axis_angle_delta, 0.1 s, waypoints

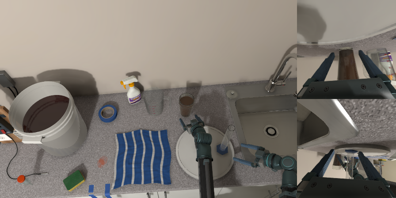R 517 -414 952, 78 30 -55, -37 93 0, 80. L 824 -325 947, 77 -27 -58, 33 94 0, 80. Camera 329 138 2149, 51 -24 -83, -53 -84 -9

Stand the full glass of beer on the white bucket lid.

right position: 0.0 -0.1 -0.1; rotation: 0.60 -0.76 -0.26 0.1
left position: 4.3 -1.9 0.0; rotation: -0.02 0.29 -0.96 0.4
